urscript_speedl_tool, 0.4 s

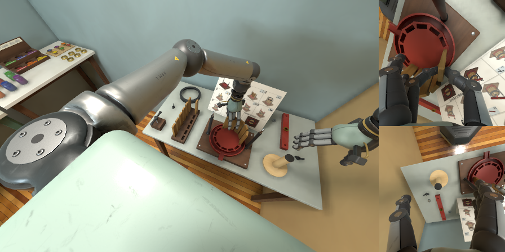R 464 428 162, -1 100 0, -85 0 52, 126, tips 0 -75 145, 23 74 147, 0 74 147, -23 74 147. L 240 621 450, 1 100 -10, -10 10 99, 5, tips 0 12 144, 23 -79 145, 0 -11 146, -23 -78 145. Base. Camera 798, 0 85 53, 100 0 0

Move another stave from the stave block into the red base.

speedl(in_tool([0.000, 0.000, 0.000, 0.00, 0.00, 0.00]), a=5) # right
rq_move(0) # right
set_thumb([0.000, 0.000, 0.000]) # right
set_index([0.000, 0.000, 0.000]) # right
set_middle([0.000, 0.000, 0.000]) # right
set_ring([0.000, 0.000, 0.000]) # right
speedl(in_tool([-0.001, -0.002, 0.007, 0.00, 0.00, 0.00]), a=5) # left
rq_move(255) # left
set_thumb([0.000, 0.012, 0.009]) # left
set_index([0.000, 0.000, 0.000]) # left
set_middle([0.000, -0.020, 0.017]) # left
set_ring([0.000, 0.000, 0.000]) # left
set_base([0.000, 0.000, 0.000])
